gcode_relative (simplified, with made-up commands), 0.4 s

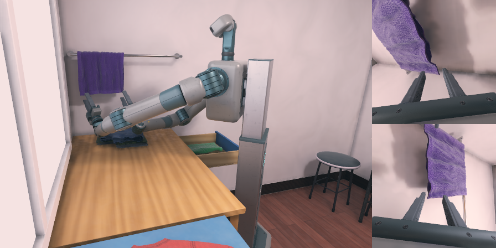R 725 -26 1050, 68 -41 61, -53 31 79, 49. L 897 118 1040, 71 -35 61, 55 -27 -79, 50. Base. Camera -243 1285 1335, 36 -89 -28, -92 -38 3

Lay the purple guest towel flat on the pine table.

T1 G91 G1 X21.6 Y-12.6 Z9.4 A-0.9 B-1.2 C-0.7 S49.4
T2 G91 G1 X23.2 Y-12.4 Z9.4 A-0.8 B-1.7 C-1.1 S49.8
